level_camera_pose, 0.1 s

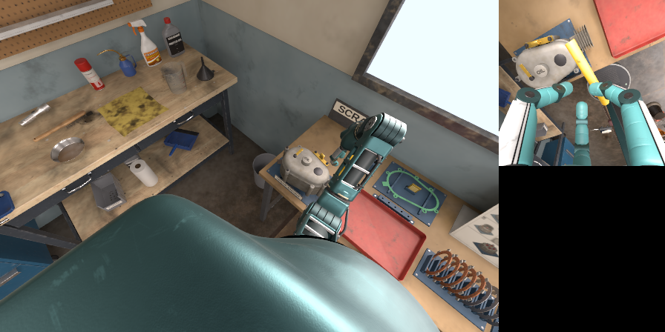R 317 583 373, 0 100 0, -20 -1 -98, 28, tips 0 -24 153, 18 10 153, -19 11 153. Base. Camera 900, 0 86 52, 100 0 0
R579646343500600500480499402028t500500500i500500500m500500500 B500500500

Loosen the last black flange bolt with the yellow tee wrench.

R581645345500600500476500403042t500494500i507504500m493504500
